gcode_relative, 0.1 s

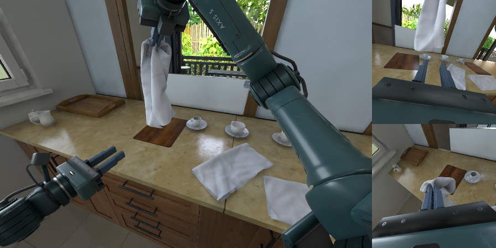R 590 -162 525, 79 7 -60, -1 -99 -11, 3. L 480 17 244, 54 -84 1, -84 -54 0, 30. Head -25 31. Camera 111 -38 531, 78 -36 -52, -42 -91 0

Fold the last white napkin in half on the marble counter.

T1 G91 G1 X0.1 Y0.7 Z-2.7 A2.1 B0.4 C-3.5 S2.1
T2 G91 G1 X1.2 Y-4.3 Z-4.6 A-0.1 B-0.2 C1.1 S30.2
